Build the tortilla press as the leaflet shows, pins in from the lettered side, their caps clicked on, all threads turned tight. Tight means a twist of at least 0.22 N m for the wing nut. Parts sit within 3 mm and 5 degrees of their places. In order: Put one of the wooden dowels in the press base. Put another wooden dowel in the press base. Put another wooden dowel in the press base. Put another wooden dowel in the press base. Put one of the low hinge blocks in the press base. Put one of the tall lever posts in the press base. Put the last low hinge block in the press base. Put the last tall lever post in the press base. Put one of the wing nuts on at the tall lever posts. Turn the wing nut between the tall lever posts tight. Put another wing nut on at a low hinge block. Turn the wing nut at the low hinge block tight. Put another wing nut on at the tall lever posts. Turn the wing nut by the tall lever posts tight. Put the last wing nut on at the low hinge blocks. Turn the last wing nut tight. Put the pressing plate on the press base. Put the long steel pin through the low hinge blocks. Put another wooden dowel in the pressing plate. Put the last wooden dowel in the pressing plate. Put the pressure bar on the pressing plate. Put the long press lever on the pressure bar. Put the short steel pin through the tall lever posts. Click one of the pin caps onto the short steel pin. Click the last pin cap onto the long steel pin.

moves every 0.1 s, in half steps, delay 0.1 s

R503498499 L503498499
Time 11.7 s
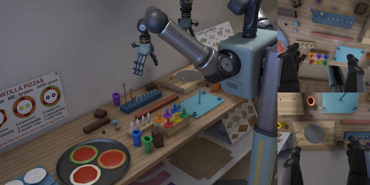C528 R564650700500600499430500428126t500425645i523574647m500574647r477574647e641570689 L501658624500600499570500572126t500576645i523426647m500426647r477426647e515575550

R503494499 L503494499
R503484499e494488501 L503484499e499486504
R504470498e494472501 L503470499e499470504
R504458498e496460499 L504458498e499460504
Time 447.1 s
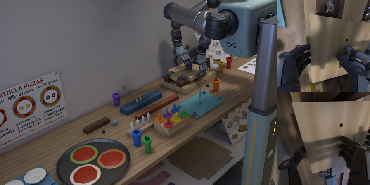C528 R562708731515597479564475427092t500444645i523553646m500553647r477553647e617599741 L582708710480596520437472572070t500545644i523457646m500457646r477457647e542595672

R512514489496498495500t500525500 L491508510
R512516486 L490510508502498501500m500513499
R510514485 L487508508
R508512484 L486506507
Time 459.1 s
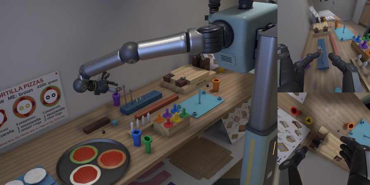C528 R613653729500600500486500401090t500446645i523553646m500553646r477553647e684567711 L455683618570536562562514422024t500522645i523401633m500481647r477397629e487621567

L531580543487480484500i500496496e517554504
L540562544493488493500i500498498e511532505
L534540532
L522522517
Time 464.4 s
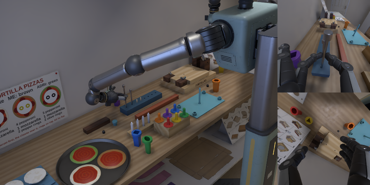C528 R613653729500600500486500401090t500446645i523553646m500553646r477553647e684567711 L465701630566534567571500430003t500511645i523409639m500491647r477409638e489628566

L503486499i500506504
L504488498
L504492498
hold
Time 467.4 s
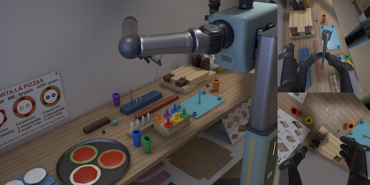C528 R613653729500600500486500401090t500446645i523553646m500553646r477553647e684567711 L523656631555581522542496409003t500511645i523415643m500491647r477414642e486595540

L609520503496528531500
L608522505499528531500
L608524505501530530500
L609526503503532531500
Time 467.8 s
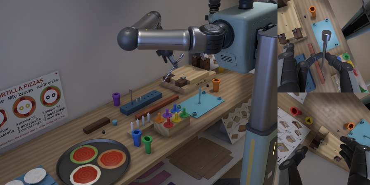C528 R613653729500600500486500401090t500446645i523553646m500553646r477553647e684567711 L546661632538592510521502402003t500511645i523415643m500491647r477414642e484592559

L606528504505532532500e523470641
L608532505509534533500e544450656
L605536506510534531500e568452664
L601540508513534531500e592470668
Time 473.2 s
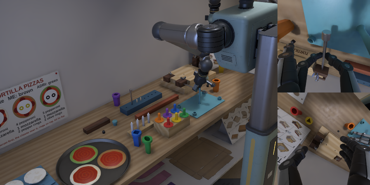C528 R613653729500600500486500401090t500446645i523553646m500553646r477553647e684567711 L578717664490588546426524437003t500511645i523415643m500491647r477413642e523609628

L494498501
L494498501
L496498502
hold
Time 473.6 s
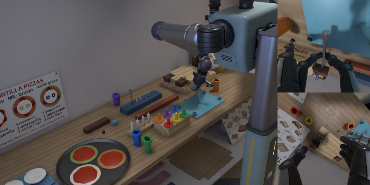C528 R613653729500600500486500401090t500446645i523553646m500553646r477553647e684567711 L577717664490588546426524437003t500511645i523415643m500491647r477413642e522609628

hold
L499496497
hold
L499498497
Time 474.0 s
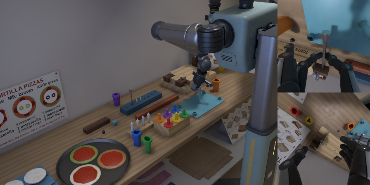C528 R613653729500600500486500401090t500446645i523553646m500553646r477553647e684567711 L576717665490588546426524437003t500511645i523415643m500491647r477413642e522609628

hold
hold
hold
hold
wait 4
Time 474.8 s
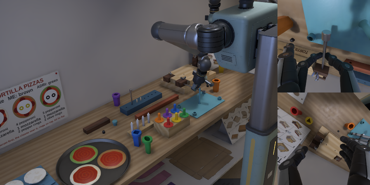C528 R613653729500600500486500401090t500446645i523553646m500553646r477553647e684567711 L576717665490588546426524437003t500511645i523415643m500491647r477413642e522609628

hold
hold
hold
hold
hold
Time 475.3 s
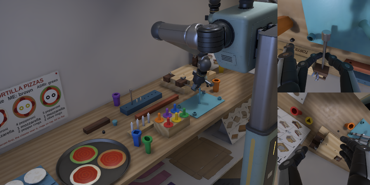C528 R613653729500600500486500401090t500446645i523553646m500553646r477553647e684567711 L576717665490588546426524437003t500511645i523415643m500491647r477413642e522609628

hold
hold
hold
hold
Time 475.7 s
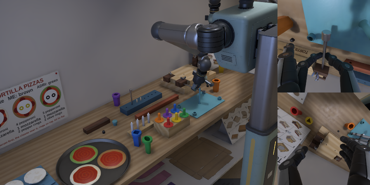C528 R613653729500600500486500401090t500446645i523553646m500553646r477553647e684567711 L576717665490588546426524437003t500511645i523415643m500491647r477413642e522609628

hold
hold
hold
hold
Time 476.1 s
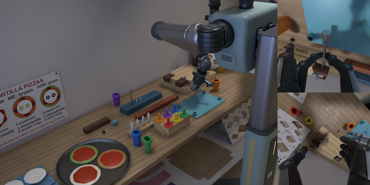C528 R613653729500600500486500401090t500446645i523553646m500553646r477553647e684567711 L576717665490588546426524437003t500511645i523415643m500491647r477413642e522609628

hold
hold
hold
hold
hold
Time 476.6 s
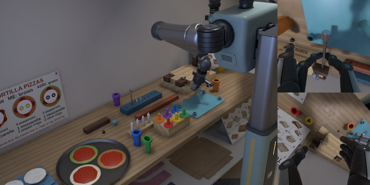C528 R613653729500600500486500401090t500446645i523553646m500553646r477553647e684567711 L576717665490588546426524437003t500511645i523415643m500491647r477413642e522609628

hold
hold
hold
hold
hold
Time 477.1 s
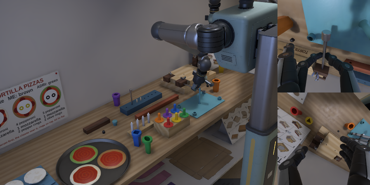C528 R613653729500600500486500401090t500446645i523553646m500553646r477553647e684567711 L576717665490588546426524437003t500511645i523415643m500491647r477413642e522609628

hold
hold
hold
hold
hold
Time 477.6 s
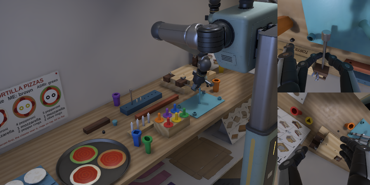C528 R613653729500600500486500401090t500446645i523553646m500553646r477553647e684567711 L576717665490588546426524437003t500511645i523415643m500491647r477413642e522609628

hold
hold
hold
hold
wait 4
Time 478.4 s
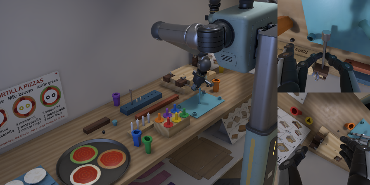C528 R613653729500600500486500401090t500446645i523553646m500553646r477553647e684567711 L576717665490588546426524437003t500511645i523415643m500491647r477413642e522609628

hold
hold
hold
hold
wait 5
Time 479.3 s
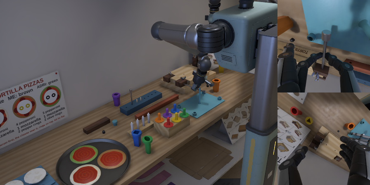C528 R613653729500600500486500401090t500446645i523553646m500553646r477553647e684567711 L576717665490588546426524437003t500511645i523415643m500491647r477413642e522609628

L491498506
L483498518
L478498521
L478498521
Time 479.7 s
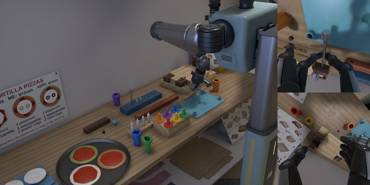C528 R613653729500600500486500401090t500446645i523553646m500553646r477553647e684567711 L573717669490588546426524437003t500511645i523415643m500491647r477413642e520608626

L480498518e492490494
L482496517e496488495
L488496511
L492498504
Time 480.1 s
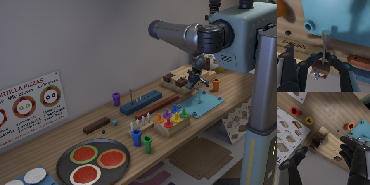C528 R613653729500600500486500401090t500446645i523553646m500553646r477553647e684567711 L570717672490588546426524437003t500511645i523415643m500491647r477413642e518606625

L493500503
L495498504
L495498504
L496498502
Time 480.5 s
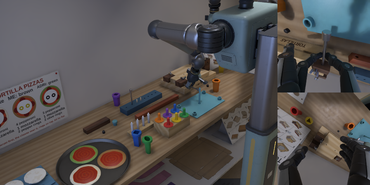C528 R613653729500600500486500401090t500446645i523553646m500553646r477553647e684567711 L569717674490588546426524437003t500511645i523415643m500491647r477413642e518606625

L497498501
hold
hold
hold
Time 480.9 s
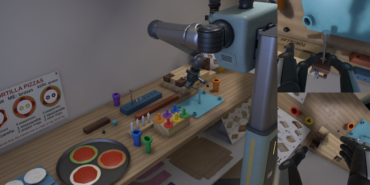C528 R613653729500600500486500401090t500446645i523553646m500553646r477553647e684567711 L568717674490588546426524437003t500511645i523415643m500491647r477413642e517606625

hold
hold
hold
hold
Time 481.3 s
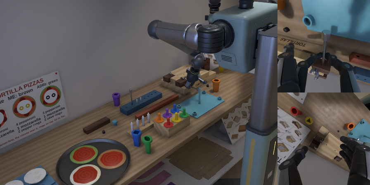C528 R613653729500600500486500401090t500446645i523553646m500553646r477553647e684567711 L568717674490588546426524437003t500511645i523415643m500491647r477413642e517606625

hold
hold
hold
hold
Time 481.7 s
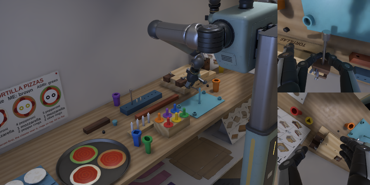C528 R613653729500600500486500401090t500446645i523553646m500553646r477553647e684567711 L568717674490588546426524437003t500511645i523415643m500491647r477413642e517606625

hold
hold
hold
hold
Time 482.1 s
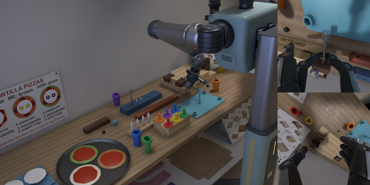C528 R613653729500600500486500401090t500446645i523553646m500553646r477553647e684567711 L568717674490588546426524437003t500511645i523415643m500491647r477413642e517606625

hold
hold
L494498501
L491498506
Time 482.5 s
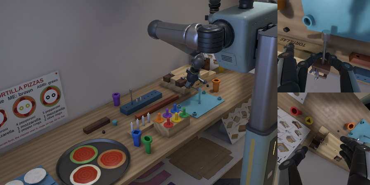C528 R613653729500600500486500401090t500446645i523553646m500553646r477553647e684567711 L568717675490588546426524437003t500511645i523415643m500491647r477413642e517606624

L489496509
L490496508
L492498504
hold
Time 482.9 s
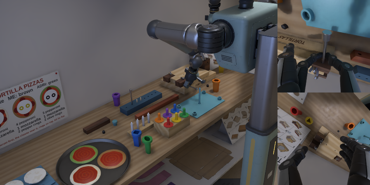C528 R613653729500600500486500401090t500446645i523553646m500553646r477553647e684567711 L566717677490588546426524437003t500511645i523415643m500491647r477413642e516605624

hold
L502498497
Lt500493497m500511495r500499499
Lt500498499m500504499r500499500
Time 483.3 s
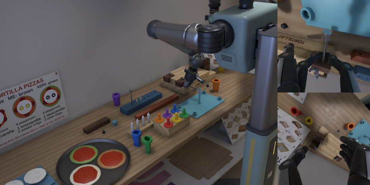C528 R613653729500600500486500401090t500446645i523553646m500553646r477553647e684567711 L566717677490588546426524437003t500511645i523415643m500491647r477414642e516606624

Lt500501500m500499500
Lr500499499
Lt500501500
Lt500501500m500500499r500501501
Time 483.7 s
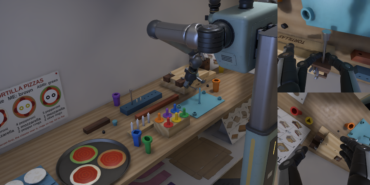C528 R613653729500600500486500401090t500446645i523553646m500553646r477553647e684567711 L566717677490588546426524437006t500513645i523415643m500489647r477414641e516606624

Lt500503500m500497500r500502502
Lt500507500i500494496m500492500r500495497
Lt500510500i500491494m500490500r500491494
Lt500507500i500491493r500492495
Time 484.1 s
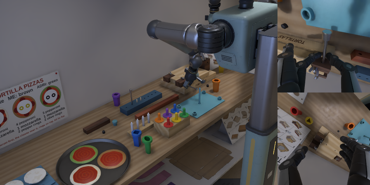C528 R613653729500600500486500401090t500446645i523553646m500553646r477553647e684567711 L566717677490588546426524437021t500520645i523409639m500481647r477408638e516605624

Li500491493m500496500r500490492
Li500490492r500492493
Lr500493494
Li500495496r500495496
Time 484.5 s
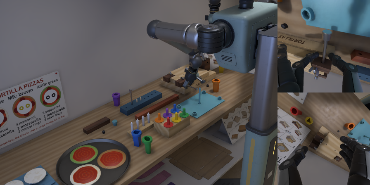C528 R613653729500600500486500401090t500446645i523553646m500553646r477553647e684567711 L566717677490588546426524437025t500522645i523400631m500479647r477401632e516605624

L502498494
L513498480
L527498467e512502511
L534498460
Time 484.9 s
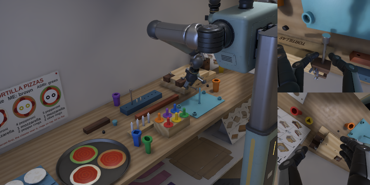C528 R613653729500600500486500401090t500446645i523553646m500553646r477553647e684567711 L569717673490588546426524437026t500522645i523397629m500479647r477397629e518606625

L535498459
L536500457
L535500459e523514516
L534498458e525510517
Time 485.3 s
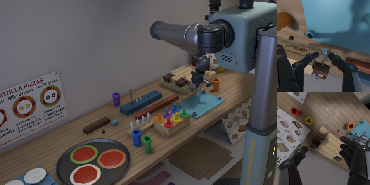C528 R613653729500600500486500401090t500446645i523553646m500553646r477553647e684567711 L577717665490588546426524437026t500522645i523397629m500479647r477398629e522609628

L527498460496500499500e519510511
L513498470486502495500e497496498
L496498481476502493500
L485498487472502491500
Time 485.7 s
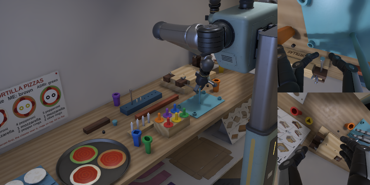C528 R614653729500600500486500401090t500446645i523553646m500553646r477553647e684567711 L579717658493594534426519435026t500522645i523397629m500479647r477398629e522608628

L485498490474504492500
L490496493482504495500
L494498494491502496500
hold
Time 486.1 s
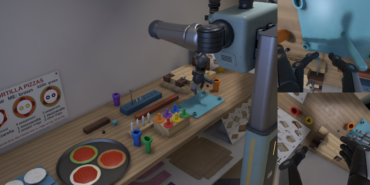C528 R613653729500600500486500401090t500446645i523553646m500553646r477553647e684567711 L577717657497597524426514435026t500522645i523397629m500479647r477398629e518606625

hold
hold
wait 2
L489498509499498502500
L478498521
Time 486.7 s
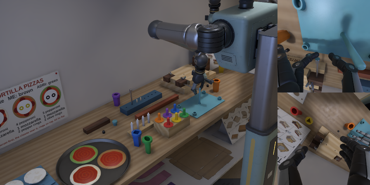C528 R613653729500600500486500401090t500446645i523553646m500553646r477553647e684567711 L577717657498597523426514434026t500522645i523397629m500479647r477398629e518606625

L473498530
L471498529
L475498522
L484498513e498490499
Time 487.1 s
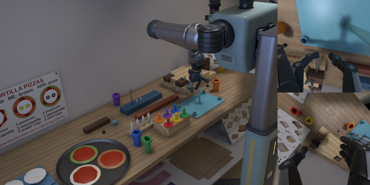C528 R613653729500600500486500401090t500446645i523553646m500553646r477553647e684567711 L571716664497597523426513434026t500522645i523397629m500479647r477398629e516605623

L490498508e502490501
L494498506e498500499
L495500504e497504498
L495498504
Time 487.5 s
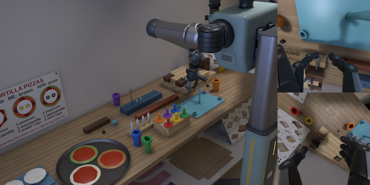C528 R614653729500600500486500401090t500446645i523553646m500553646r477553647e684567711 L569717665497597523426513434026t500522645i523397629m500479647r477398629e515604623

hold
hold
hold
L497498501
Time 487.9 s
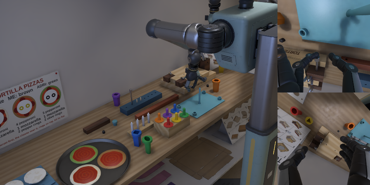C528 R613653729500600500486500401090t500446645i523553646m500553646r477553647e684567711 L569716666497597523426513434026t500522645i523397629m500479647r477398629e515604623

L494498501
L493498503
L495498504
L495498504
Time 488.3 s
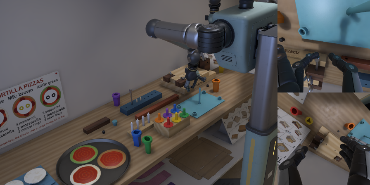C528 R613653729500600500486500401090t500446645i523553646m500553646r477553647e684567711 L568716667497597523426513434026t500522645i523397629m500479647r477398629e515604623

L495498504
L495498504
L496500502
hold
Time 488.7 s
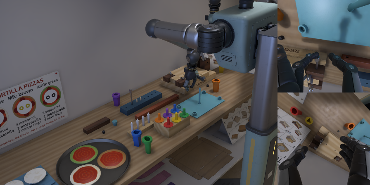C528 R613653729500600500486500401090t500446645i523553646m500553646r477553647e684567711 L567716669497597523426513434026t500522645i523397629m500479647r477398629e515604623

L498498496
L499498497
hold
hold
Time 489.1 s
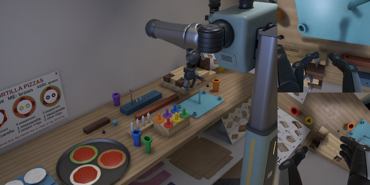C528 R613653729500600500486500401090t500446645i523553646m500553646r477553647e684567711 L566716669497597523426513434026t500522645i523397629m500479647r477398629e515604622

L499498497
L498498499
L489498509
L480498518
L475498522
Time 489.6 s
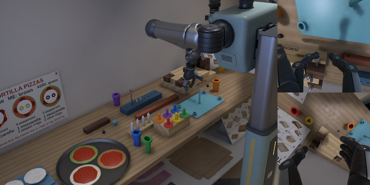C528 R613653729500600500486500401090t500446645i523553646m500553646r477553647e684567711 L564716672497597523426513434026t500522645i523397629m500479647r477398629e514604622

L477498523500502500500
L480498518
L489500509
L492500504
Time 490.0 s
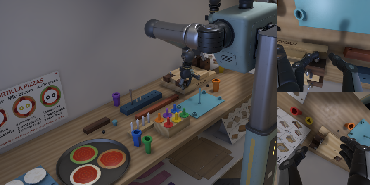C528 R613653729500600500486500401090t500446645i523553646m500553646r477553647e684567711 L560717676497597523426513434026t500522645i523397629m500479647r477398629e513604622

L495498504
L496498502
L496498502e501494503
hold
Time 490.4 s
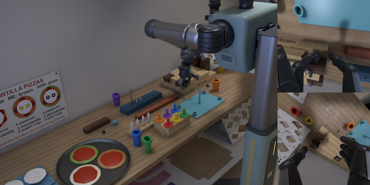C528 R613653729500600500486500401090t500446645i523553646m500553646r477553647e684567711 L559717677497597523426513434026t500522645i523397629m500479647r477398629e514603622

L498498499
hold
hold
L498498499
hold
L498498499
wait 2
L506498492
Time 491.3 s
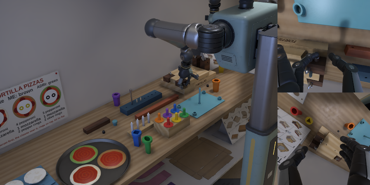C528 R613653729500600500486500401090t500446645i523553646m500553646r477553647e684567711 L559716677497597523426513434026t500522645i523397629m500479647r477398629e514603622

L510498485
L511498483
L509498487
hold
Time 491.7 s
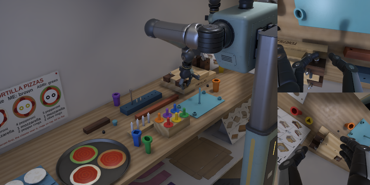C528 R613653729500600500486500401090t500446645i523553646m500553646r477553647e684567711 L561716675497597523426513434026t500522645i523397629m500479647r477398629e514603622

L503500495
hold
hold
hold
L499478497
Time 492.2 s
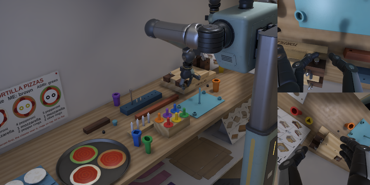C528 R613653729500600500486500401090t500446645i523553646m500553646r477553647e684567711 L561716674497597523426513434026t500522645i523397629m500479647r477398629e514603622

L499460497
L499452497
L501456496e496468495
L499472497e502480501
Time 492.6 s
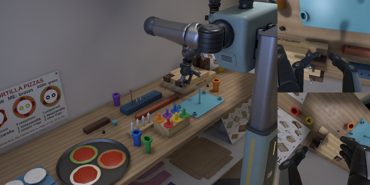C528 R613653729500600500486500401090t500446645i523553646m500553646r477553647e684567711 L561709674497597523426513434026t500522645i523398629m500479647r477398629e513597621

Le503492502
hold
hold
hold
